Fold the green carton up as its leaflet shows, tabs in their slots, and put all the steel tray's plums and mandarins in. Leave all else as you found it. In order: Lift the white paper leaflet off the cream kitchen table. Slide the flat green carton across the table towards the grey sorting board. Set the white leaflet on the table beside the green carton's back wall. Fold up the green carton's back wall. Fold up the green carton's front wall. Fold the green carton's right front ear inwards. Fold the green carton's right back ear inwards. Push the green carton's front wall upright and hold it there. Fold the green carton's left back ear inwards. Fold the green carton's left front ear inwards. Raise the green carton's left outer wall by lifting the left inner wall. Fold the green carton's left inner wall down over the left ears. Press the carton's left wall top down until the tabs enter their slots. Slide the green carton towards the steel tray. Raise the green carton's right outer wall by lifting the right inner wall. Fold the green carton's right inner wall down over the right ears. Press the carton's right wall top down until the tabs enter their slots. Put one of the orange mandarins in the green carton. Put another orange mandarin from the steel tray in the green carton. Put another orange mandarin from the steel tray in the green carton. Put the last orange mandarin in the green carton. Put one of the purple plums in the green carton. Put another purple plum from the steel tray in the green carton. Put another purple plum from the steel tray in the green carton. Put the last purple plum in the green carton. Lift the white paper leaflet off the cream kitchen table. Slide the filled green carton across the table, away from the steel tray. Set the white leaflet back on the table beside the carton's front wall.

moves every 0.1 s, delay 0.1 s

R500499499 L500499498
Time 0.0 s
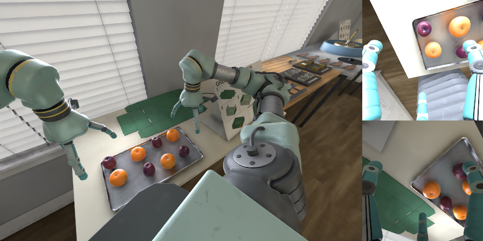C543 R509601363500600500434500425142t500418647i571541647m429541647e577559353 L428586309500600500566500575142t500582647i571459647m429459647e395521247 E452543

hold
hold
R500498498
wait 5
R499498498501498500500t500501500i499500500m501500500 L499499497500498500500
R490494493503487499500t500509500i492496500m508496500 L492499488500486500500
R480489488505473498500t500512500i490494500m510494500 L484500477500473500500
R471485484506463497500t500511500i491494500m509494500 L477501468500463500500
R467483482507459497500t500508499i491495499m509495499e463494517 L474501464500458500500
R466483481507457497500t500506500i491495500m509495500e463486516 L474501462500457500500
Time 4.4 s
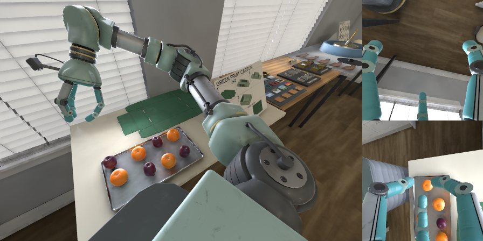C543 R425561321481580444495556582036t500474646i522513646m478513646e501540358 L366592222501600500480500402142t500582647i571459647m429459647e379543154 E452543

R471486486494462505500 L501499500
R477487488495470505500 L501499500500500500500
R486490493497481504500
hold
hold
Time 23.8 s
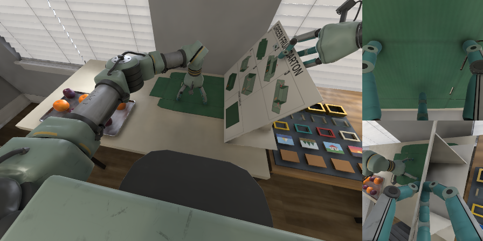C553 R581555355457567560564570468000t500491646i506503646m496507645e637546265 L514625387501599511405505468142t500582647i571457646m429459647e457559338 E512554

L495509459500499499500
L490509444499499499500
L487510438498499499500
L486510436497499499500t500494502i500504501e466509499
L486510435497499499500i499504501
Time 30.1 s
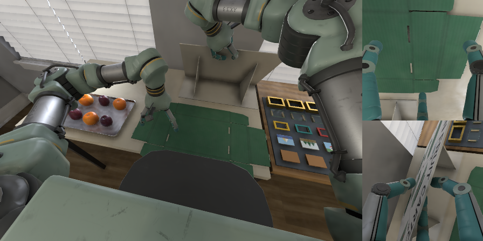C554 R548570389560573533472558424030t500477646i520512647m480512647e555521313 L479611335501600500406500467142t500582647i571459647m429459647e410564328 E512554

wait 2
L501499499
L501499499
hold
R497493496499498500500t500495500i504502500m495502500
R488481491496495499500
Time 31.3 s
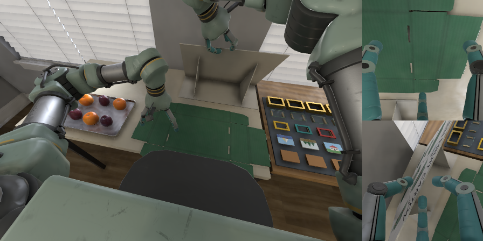C554 R539557384557575534483551415040t500472646i524514647m476514647e551511310 L479611336501600500406501467142t500582647i571459647m429459647e410564329 E512554

R499495497499499500500
hold
hold
hold
Rt500493503i506504502m494503502
Rt500477505i520512504m480512504
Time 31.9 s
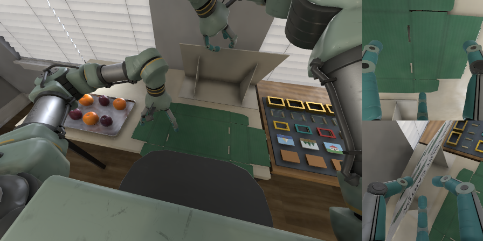C554 R539556383557575533484550415040t500472646i524514647m476514647e551511309 L479611336501600500406500467142t500582647i571459647m429459647e410564328 E512554

Rt500460504i536521503m464521503
Rt500455498i540523498m460523498
Ri530517495m471517495
Rt500482495
hold
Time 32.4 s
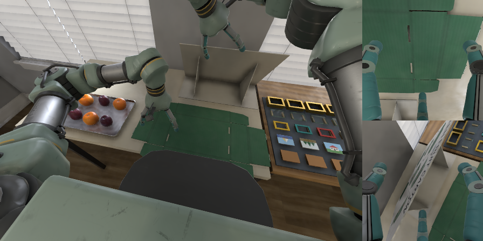C554 R539556383557575533484550415142t500420648i569540647m431540647e551511309 L479611336501600500406500467142t500582647i571459647m429459647e410564328 E512554

hold
Rt500500499
R500499490t500510500i493496500m506497500
R499501471t500514500i489494500m511494500
R497502450t500513500i489494500m510494500
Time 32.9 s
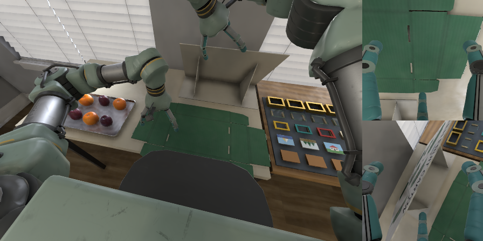C554 R539557381557575533484550415133t500426647i565537647m435538647e553509308 L479611336501600500406500467142t500582647i571459647m429459647e410564328 E512554

R496503432t500508500i490494500m509494500
R496504423500502501500t500506500i489494500m510494500
R495510424499512503500t500504500i489494500m510494500e521490492
R496518433498524507500t500505500i490494500m510495500
R498527457497539512500t500506500i489494500m510494500
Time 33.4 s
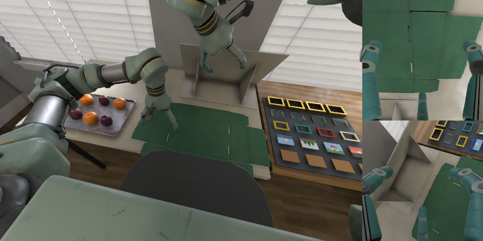C553 R537560354558577529475550417102t500437647i549528647m450529647e564502305 L479611336501600500406501467142t500582647i571459647m429459647e410564329 E512554

R500534481497551515500t500508500i489494500m510494500
R502538499497559517500t500509500i490494497m510494499
R503540506498562518500t500509500i490494492m510494494
R504540508501562518500t500509500i489494488m510494490
R505540507506562517500t500508500i495497493m510494487
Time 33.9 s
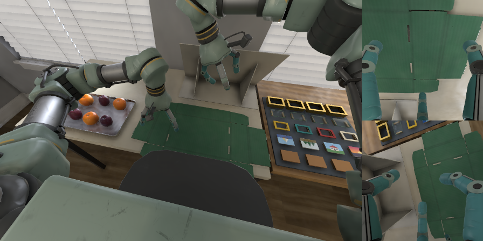C554 R537575350543589485415534460069t500450647i532519639m466519642e565518311 L479611336501600500406500467142t500582647i571459647m429459647e410564328 E512554

R506540507510562515500t500512494i496498494m504498494
R506540506512563513500t500512490i498499496m503498495
R506540506513563512500t500511488
R505539506513561512500t500508494i497498498m503498497
R505528504510546509500t500507500i491495496m509495495
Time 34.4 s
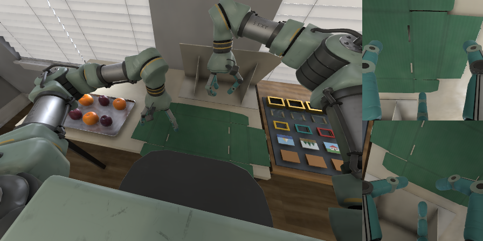C554 R537592353506597478412515544049t500467635i528516632m473516633e581542313 L479611336501600500406500467142t500582647i571459647m429459647e410564328 E512554

Rt500499502i500499500m500501500
Rt500500497i502501501
R500500499t500499496m495503502
R500500499500501500500t500500497
R500499499t500500498
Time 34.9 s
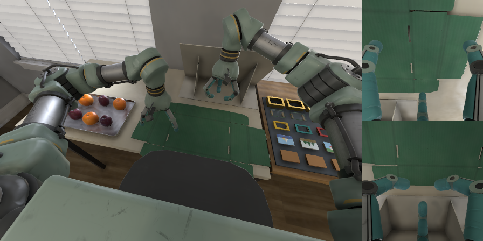C554 R538596354497598483424509564047t500468633i527516633m473516632e586550312 L479611336501600500406501467142t500582647i571459647m429459647e410564328 E512554

Rt500500499
B496500500
B485501501
B471502502
B464502503
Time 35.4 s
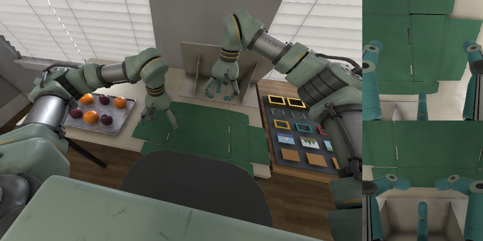C554 R537597352497598482424509564048t500468632i527516633m472516632e585550309 L478611334500600499406500467142t500582647i571459647m429459647e409564326 E512554

B468502503
B482501501
hold
L503503508499500501500
hold
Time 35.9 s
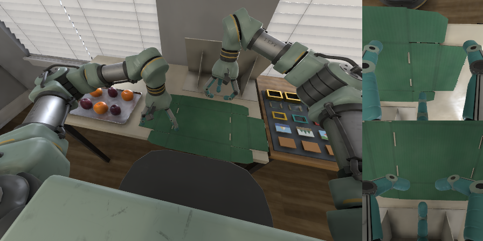C554 R538597355497598482424509564048t500468632i527516633m472516632e585550313 L479611337500600500406500467142t500582647i571459647m429459647e410564329 E512554

L500497496
hold
hold
hold
hold
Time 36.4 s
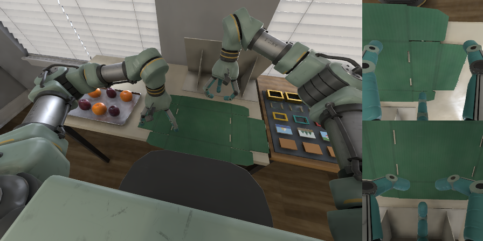C553 R538596354497599483424509564048t500468632i527516633m472516632e586550313 L479610336500600500406500467142t500582647i571459647m429459647e410564329 E512554

hold
hold
hold
R498507504 L526503496500501500500
R496515512 L552508494
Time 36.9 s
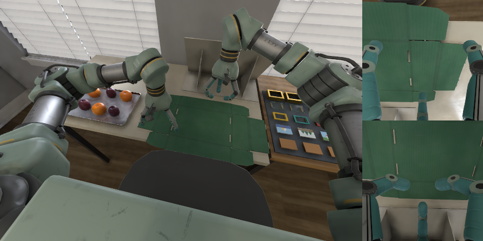C554 R537596354497598483424509564048t500468632i527516633m472516632e586550312 L480611336500600500406500467142t500582647i571459647m429459647e412564329 E512554

R494523518 L574514491500502500500
R495525520 L578517491500502500500
R494525519 L562527491
R493525519501501500500 L540536493
R493525518 L519538495501501500500
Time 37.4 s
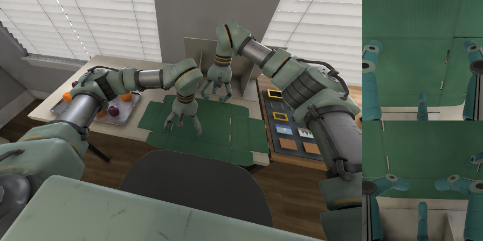C554 R534607362497598482424509564048t500468632i527516633m472516632e576555314 L505620333500600499405499469142t500582647i571459647m429459647e436571334 E512554

R493524516 L507532496
R494524513 L499520490501499499500
R496524511 L494510482500497499500
R498523508 L490510473500496501500t500498501
R499522505 L489510470500496501500i501501500m502501500
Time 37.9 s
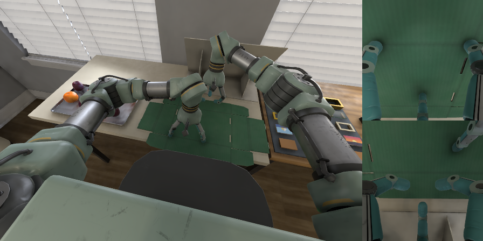C554 R533616368497598483424509565048t500468632i527516633m472516632e570558316 L507626331500600500405501468142t500583646i570458647m427458646e438576334 E512554

R499521502 L491510477500498500500
R499519500 L495510487500501500500i502503500m503502501
R499513499 L497509495m504502501
Lt500498501m504502502
R500501499 Li502504500m505502502
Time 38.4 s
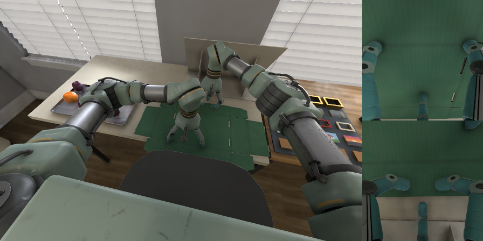C554 R532624369497599483424509565048t500468632i527516633m472516632e566563316 L505626325500600499406500467142t500583646i570457646m427458645e437577333 E512554

Lt500497501
Li502505501m506503503
Li502505501
Li502506501m506503503
Lt500496501
Lm507504503
R499499499 Lt500496502
Li502506500
Lt500495503m507504504
Lt500495502i502506501
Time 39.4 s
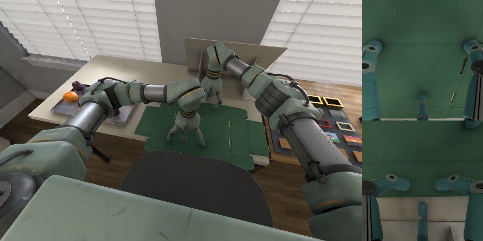C554 R532624369497599483424509565048t500468632i527516633m472516632e565564316 L506626326500600500406500466142t500583646i571458646m428458646e437577333 E512554

Li502506501m508504504
Li501506501m508505503
R500501500 L498511498t500494502m508505503
R501507503500499500500 L499515502i500506501m508505503
R501511504 L499516504i499506501
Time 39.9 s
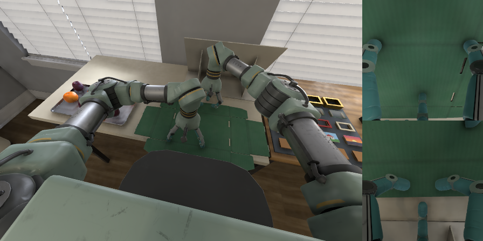C553 R532624369497599483424509565048t500468632i527516633m472516632e565564316 L506626326500600500406500466142t500583646i573459646m428458646e437577333 E512554

R500513504 L499517503m508505503
R500510503500499500500 Lt500492503i497504502m508504503
Lt500491503
R500503501 Li496503502
R500501500 Lt500490503i495503502
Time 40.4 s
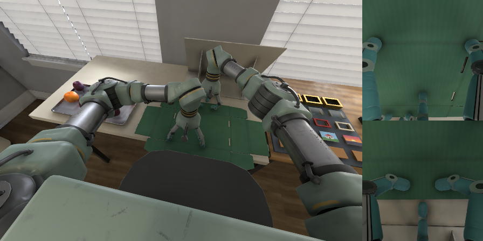C553 R532628372497599483424509564048t500468632i527516633m472516632e561565317 L506626328501600501406501466142t500585645i575461646m430460647e437577334 E512554

Lt500489504i494502503m507503503
Rm500500501 Lt500488504
R500500499 Lt500487505i493502503
R500500495 Li492501503
R499500491 Lt500486505i491501503m507503503
R498501489 Li491500503
R498501488 Lt500486505i490500503m507502503
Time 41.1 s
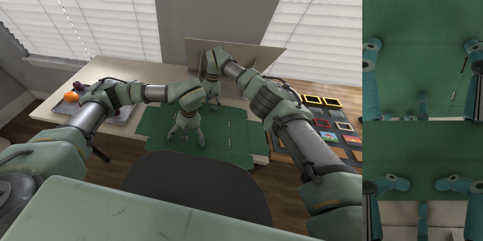C553 R532628370497599484423508564048t500468632i527516633m472516632e563566317 L506626327500600501406501466142t500584646i574460646m429459647e437577334 E512554

R498501487 Lt500485505
R498501488 Li489501503
Rm505497500 Lt500485505i489501504
R499503494m508495499 Li488501504
R499504495m511493499 Lt500484505
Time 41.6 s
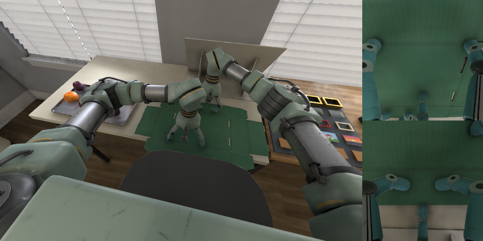C553 R532627367497599485423508564054t500468632i527516633m464521634e569567316 L506626327500600501406500466142t500584646i574459645m429459647e437577334 E512554

R498503494m513492498 Li487501504
R498498493m514491497
R498492492t500500501m516490497 Lt500484505i487502505m508503503
R498488492t500499500m518489495 Li486502505
R498485492t500499500m520487493 Lt500483505
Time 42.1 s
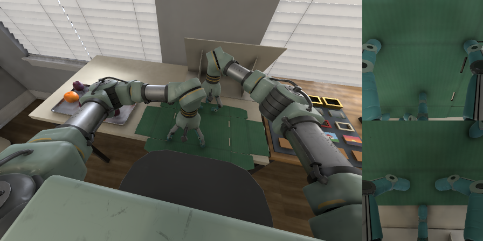C553 R532627366497599485424508564055t500468633i527516633m463522636e570567316 L506626327500600501406500467142t500583646i573459646m428459646e438577334 E512554

R497484491t500500499m523485491 Li485502505
R497485491m524484489
R497486490m526483488 Lt500482505i484502505m509503503
R497486490t500500501m527483486
R497486489m529482485
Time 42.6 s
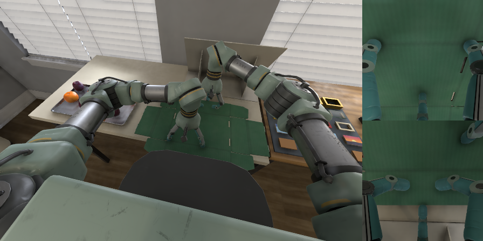C553 R531621365498599485423508564056t500468632i527516633m462522637e572563315 L506626327500600500406500467142t500583646i573459646m429459646e437577334 E512554

R496487488m529482484 Li483502505m509504504
R496489488m528483484 Lt500482505
R497492490m524485486 Li482503505
R500495504m516491492 Lt500481505
R505492520m491506508 Li482503505
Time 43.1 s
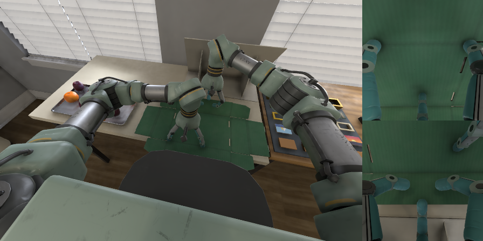C553 R530615362497599484424508564034t500468633i527516633m491504620e574560316 L506626327500600500406500467142t500583646i573458646m428458646e437577335 E512554

R504494522m483511512 Li482504505
Rm482511512
Li481505505m510505504
R501499502m494504502 Li481505506
Lm511505504
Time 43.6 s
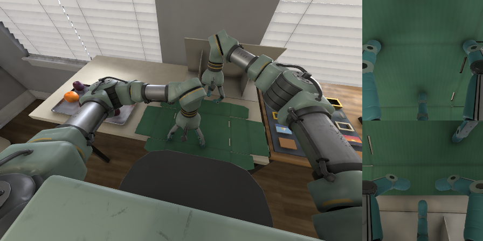C553 R531613368497599483424509564046t500468633i527516633m474515633e569557318 L506626327499600500405500467142t500583646i572458646m428458646e438577335 E512554

Li480506506
R506505502t500497504i504502505m496502505 Lt500481505
R515513505498500500500t500497503 Li480506506
R520523508t500501499i500500499m501499499
R516532510 Lt500480505i479506506m512505504
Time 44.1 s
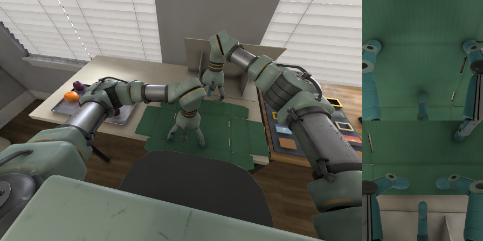C553 R534615368497598482424509564055t500465636i531518637m469518637e569558317 L506626327500600500406500467142t500583646i572458646m428459646e438577335 E512554

R509531509t500502497 Li479507507
R504522506
R501511499 Li478507507m512505505
R499507489t500500501
R498504481t500500501 Lt500480506m512506505
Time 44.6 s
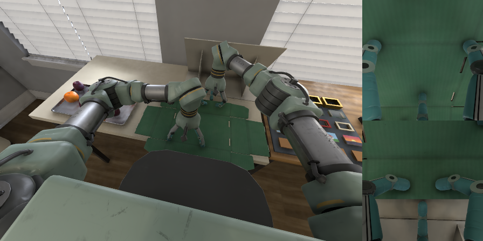C553 R537624371497598481424510564048t500468632i528516633m473516633e566562317 L506626327500600500406500467142t500582646i572458646m428458646e438577334 E512554

R498500476500501501500t500501500 Li477507507
R502492475t500500499 Li477508506
R508485476 L499517503
R514480477499500500500
R517479476 Li477508506m513506504
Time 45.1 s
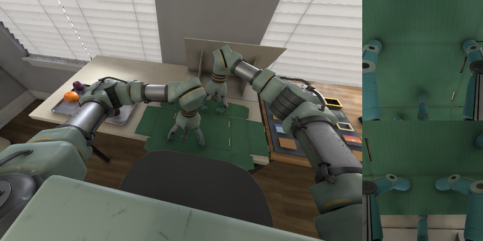C553 R538623361496598482424509564050t500468632i528516633m471518634e580564314 L506626327500600500406500467142t500583647i572458646m428459647e437577334 E512554

R518481474498500500500 Lt500480505
R518484472m503496498
R516488469m505493497
R512493467m506491496 Li476508506m513506505
R506499465m508490496
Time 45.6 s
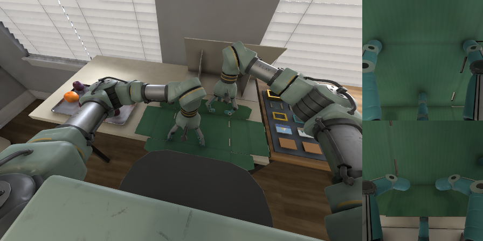C553 R544616351497598481424510564053t500468632i528516633m468522635e593563309 L506626327500600500406500467142t500583647i572459646m428459646e437577334 E512554

R501505464m508489495 Lt500481505
R498508470t500500501m508489496 Lm514506505
R498507480m508489496
R500500497m509491496
R503491516 Li476508506
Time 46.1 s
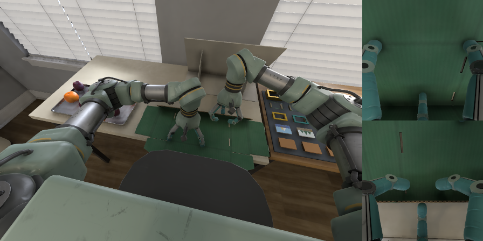C553 R545617340497598481424510564048t500468633i528516633m472514631e599566305 L506626327500600500406500467142t500583646i572459646m428459646e437577334 E512554

R505486532m506496498 L499506503500501500500i475508506
R507488543t500500499m504498499 L499487503
R508485544m502500500 L501476509500510500500i476509506m514505505
R507476537m500502501 L503476517501525500500t500489503i483507504
R508466522504494502500m498504502 L505481525501540499500t500508498i508498499m495498499
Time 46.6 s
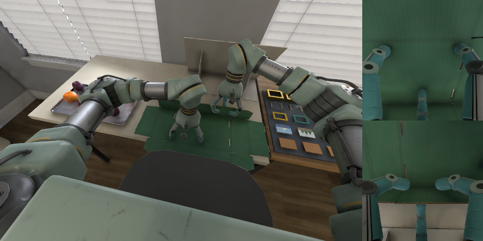C554 R547613352496598479424511564044t500468632i528516633m477510630e592558309 L506622328500600499404499472115t500565651i551466652m440464651e437572334 E512554

R511464503510483505500m496505502e515484494 L507490531501549499500t500515496i519494496m489496496
R515468489515472507500m496504502 L508496535500553500500t500515496i520493495m489495496
R517473481518466509500 L509499537500554500500t500509497i513495496m493497497
R513478471518463507500 L508504533500549500500t500505498
R504483459518462503500 L506511527501540500500t500502499
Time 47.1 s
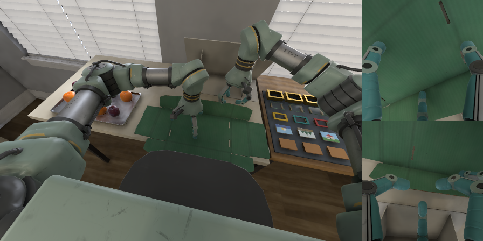C554 R551602354493599491410498544048t500468632i528516633m473515632e600553305 L508620340500600500405500531142t500580647i568460648m431460647e439564337 E512554

R491491445516463498500 L503518518501528500500i501500499
R480499434514465492500 L501525509
R472506428512468489500 L501524510500507499500
R467510426512470487500 L503516520500503499500
R464519432512474488500 L504511531500502500500t500499500m499500500
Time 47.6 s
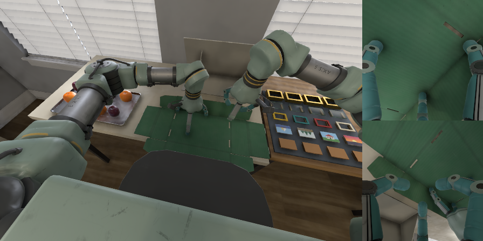C553 R547599331497599512400499490048t500468632i528516633m473515632e612553298 L510626348501600500424500565142t500583646i572458646m430459647e441564337 E512554

R460532443512480489500 L505510540500502501500
R457545457512487492500e452515531 L503510534
R454555469512494495500e443521533 L500510518m497503500
R461549479510498497500e446523526 L498510504499499500500t500500501i497502502m496504500
R474531487e465517516 Li497503502m496504499
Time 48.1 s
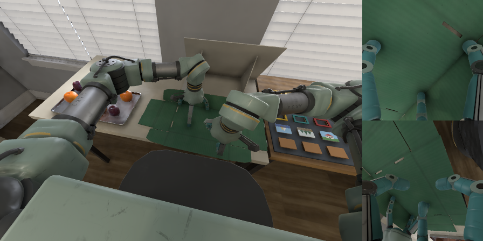C553 R532614312506595530406515470048t500468632i528516633m473515632e594558309 L512626360500600501426500567142t500582646i573457645m431456647e445562338 E512554

R488514494503500500500 Lm495505499
Li497503502
Lm495505499
Li496503502
R499501500 L496511499t500499500m494504499
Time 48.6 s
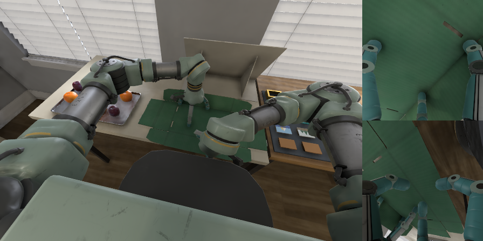C553 R527620310506594534406517471048t500468632i528516633m473515632e589561311 L512626359500600500426500567142t500583647i572458646m430458647e445562338 E512554

R498509499502501499500e493497503 L496514496i496503502m494505499
R497519498505502499500e482486508 L496517493i496504502
R496526497507503498500e471471515 L496518493
R497528497507503498500e463465516 Lt500497501
R499520498e470472511 L495518494i497503502
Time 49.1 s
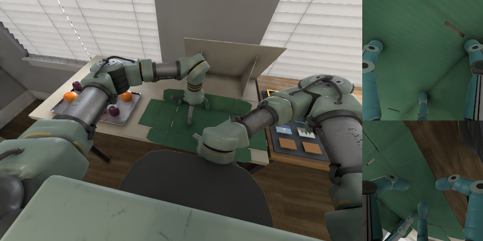C553 R526627309509592539405520474048t500468632i528516633m473515632e581554314 L512626359501600499426501568142t500585645i570460647m428461646e445562338 E512554

R500511500e484482506 L495518495t500495502m496502499
R502504506501501500500
R504500512 Lt500494503m496501500
R504497515m499501501 Li499503502
R504492516t500500501 Lt500493503
